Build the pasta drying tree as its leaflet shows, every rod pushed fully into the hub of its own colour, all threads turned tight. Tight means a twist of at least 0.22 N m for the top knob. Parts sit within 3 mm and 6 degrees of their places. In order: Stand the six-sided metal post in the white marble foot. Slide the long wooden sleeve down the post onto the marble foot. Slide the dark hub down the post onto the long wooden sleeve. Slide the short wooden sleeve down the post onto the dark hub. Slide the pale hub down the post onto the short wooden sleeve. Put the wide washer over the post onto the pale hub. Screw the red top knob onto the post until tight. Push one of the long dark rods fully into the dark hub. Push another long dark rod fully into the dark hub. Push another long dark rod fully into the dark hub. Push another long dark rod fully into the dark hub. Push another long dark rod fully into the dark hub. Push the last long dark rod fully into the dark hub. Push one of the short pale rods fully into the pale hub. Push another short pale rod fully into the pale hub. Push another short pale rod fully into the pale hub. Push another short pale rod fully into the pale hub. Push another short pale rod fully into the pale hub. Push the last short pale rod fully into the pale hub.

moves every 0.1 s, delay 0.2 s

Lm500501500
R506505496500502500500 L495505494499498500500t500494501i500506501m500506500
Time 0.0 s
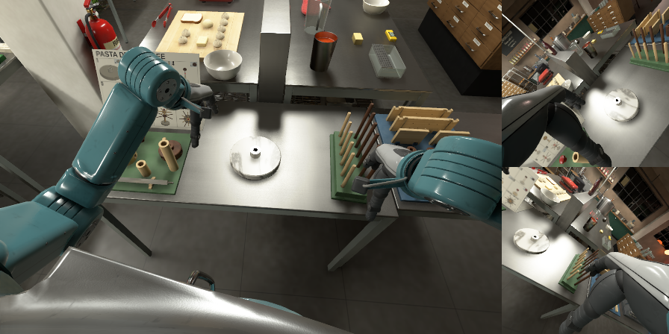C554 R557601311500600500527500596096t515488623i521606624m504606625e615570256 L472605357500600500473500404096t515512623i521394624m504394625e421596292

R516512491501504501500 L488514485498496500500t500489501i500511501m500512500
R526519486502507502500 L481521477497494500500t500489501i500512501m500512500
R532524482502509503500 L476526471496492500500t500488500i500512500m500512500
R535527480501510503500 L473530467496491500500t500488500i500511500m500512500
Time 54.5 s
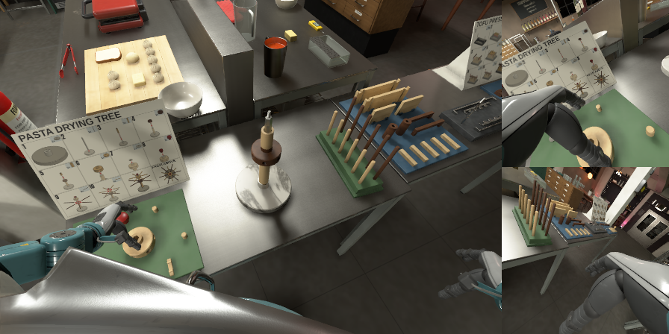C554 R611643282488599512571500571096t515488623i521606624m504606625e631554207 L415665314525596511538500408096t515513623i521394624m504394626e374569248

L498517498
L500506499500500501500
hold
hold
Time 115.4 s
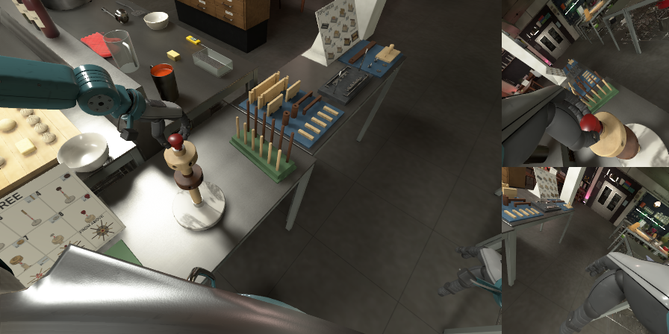C554 R612643283488599512571500570096t515488623i521606624m504606625e628560203 L450618358500600500423499436030t515477624i522431625m504432625e386533301

Re499500500 L500500500500524500500t501472491i499519494m500509497e502517502
L500501500500528500500t501471490i499520494e504521503
L499501500500539500500t501476493i499516496m501508498e512523510
L500500500500548500500i499516495m501508497
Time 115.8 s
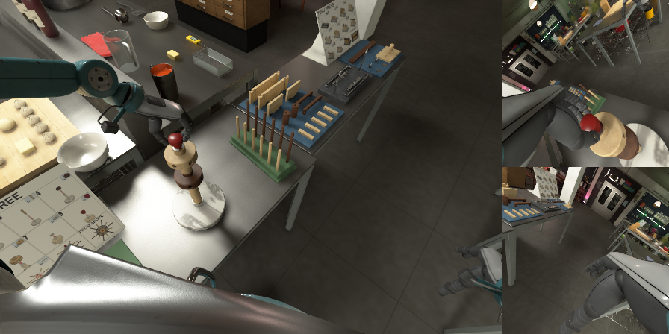C554 R612643283488599512571500570096t515488623i521606624m504606625e628560203 L450618358499600500405499468030t515476624i522431625m503432625e387541302

L501501501499553500500t501473491i499518494
L501501501499554500500t502471490i499520493m501510496
L501500500500555500500i498519494
L500500500500555501500i498519494e551503527
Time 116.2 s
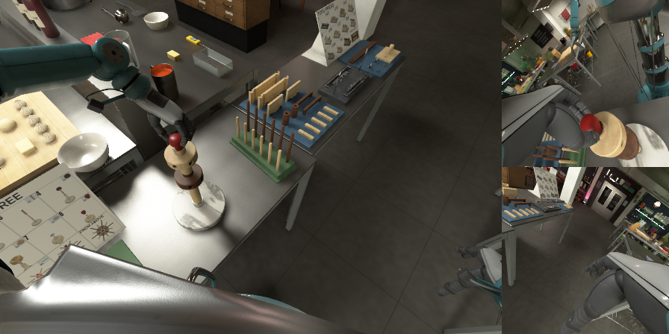C554 R612644283488599512571500570096t515488623i521606624m504606625e628560202 L450618358500600499409501541030t515476624i522431625m504432625e400548312

L500501500500555501500
L500500500500555501500e549496518
L500500500500554501500
L500500501501554502500
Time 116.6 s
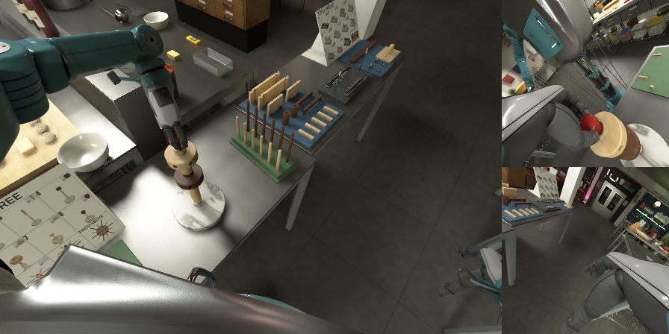C554 R612643283488599512571500570096t515488623i521606624m504606625e628560202 L451618357501600499467501594030t515476624i522431625m504432625e420549322

L500500501501555502500
L499500501501549501500e512489504
L499500501500528501500
Lm500509497
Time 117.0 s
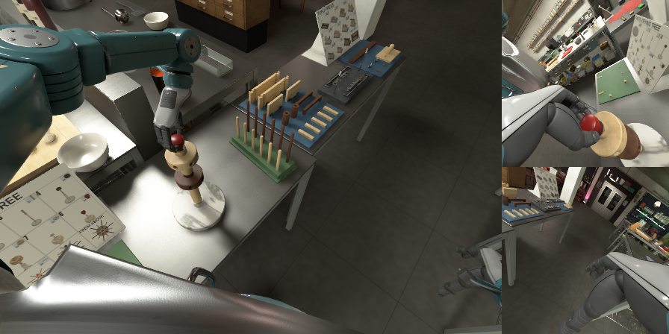C554 R612644283488599512571500570096t515488623i521606624m504606625e628560203 L451618358501600499542500591030t515476624i522431625m504432625e430546324

L499500501501502501500t501479494i499514496m500507498
hold
hold
Lt501486497i499509498m501504499
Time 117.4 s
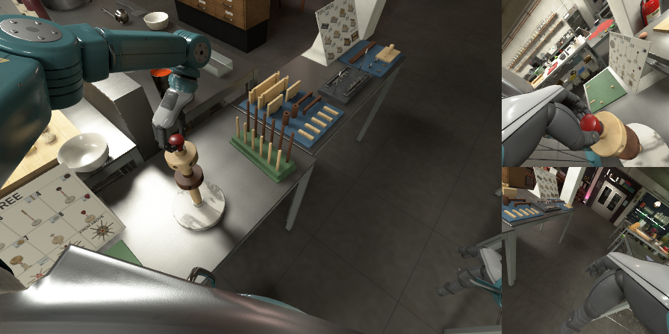C554 R612644283488599512571500570096t515488623i521606624m504606625e628560203 L451618358500600500549500587030t515477624i522431625m504432625e430545324

Lt500497500i500502500m500501500
Lt500501500i500499500m500499500
Lt500501500i500499500m500499500
Lt500501500i500498500m500498500
Lt500502500i500498500m500497500
Lt500505500i500494500m500494500
Lt500503500i500495500
Li499498500
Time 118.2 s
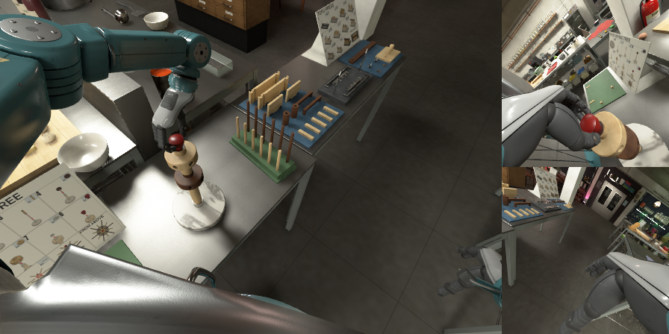C554 R612644283488599512571500570096t515488623i521606624m504606625e628560202 L451618358500600500549500587037t515480624i522428626m504428625e430545324

hold
L500500500500493500500
L500500500500474500500
L500500500500456500500
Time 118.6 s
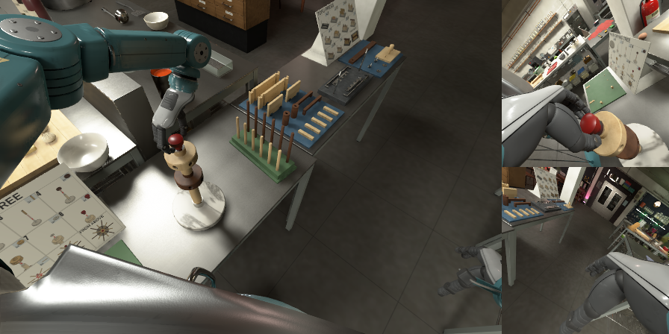C554 R612644283488599512571500570096t515488623i521606624m504606625e628560202 L451618358500600500548500588044t515483624i521424626m504424626e430546324

L499500500500448500500
L499500500500447500500e472502493
L499500500500447500500
L500500500500447500500
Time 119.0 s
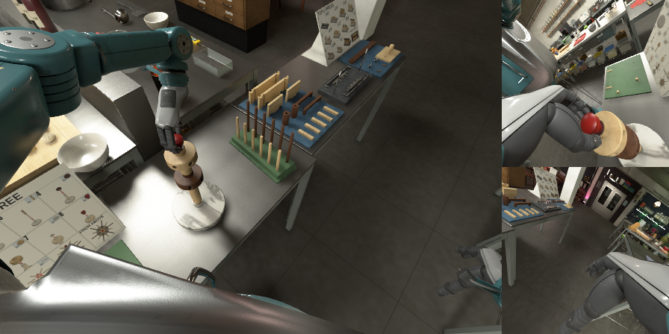C554 R612644283488599512571500570096t515488623i521606624m504606625e628560202 L451618358500600500486500599044t515483624i521424626m504424626e423548322

L500500500500447500500e452496480
L500499500500448500500
L500499500501448499500
L500500499501447499500e457491471
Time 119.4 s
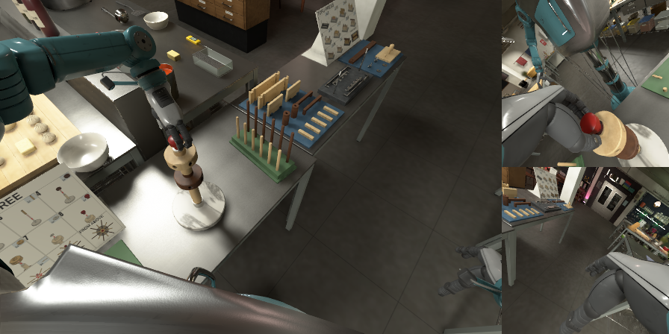C554 R612643283488599512571500570096t515488623i521606624m504606625e629560202 L450618358498600499420499560044t515483624i521424626m504424626e404547315

L500500499501448500500
L500500499501451500500
L501500499501460499500e482486484
L501499499501469499500
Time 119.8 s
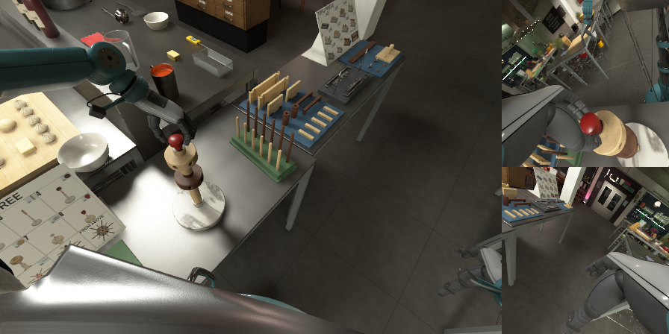C554 R612644283488599512571500570096t515488623i521606624m504606625e628560203 L450619358498600499401498486044t515483624i521424626m504424626e388543303

L501499500501472500500
L501500499500472500500e494497493
L501500499500472499500
L500500499500471500500
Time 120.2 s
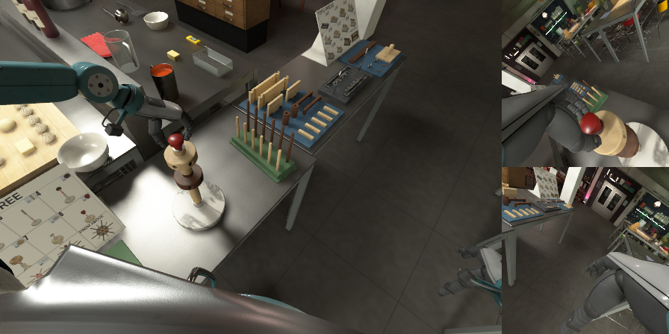C554 R612643283488599512571500570096t515488623i521606624m504606625e628560202 L450618358499600499419499442044t515483624i521424626m504424626e385538299

L500499500500471500500
L500500501500467500500
L500500502501460500500
L501500501501454500500
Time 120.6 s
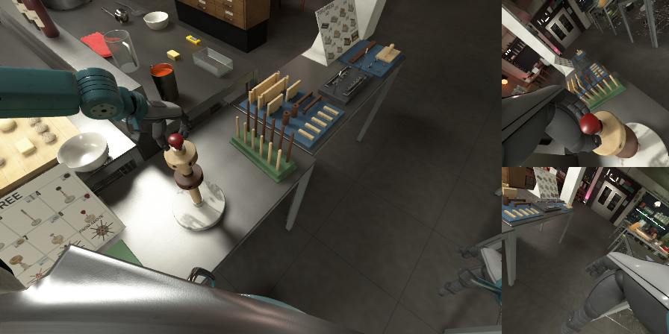C554 R612643283488599512571500570096t515488623i521606624m504606625e629560202 L450618357499600498450498413044t515483624i521424626m504424626e384540299

L501500501501450500500
L501500501501447501500e531509528
L500500500500446501500
L500500500500447501500
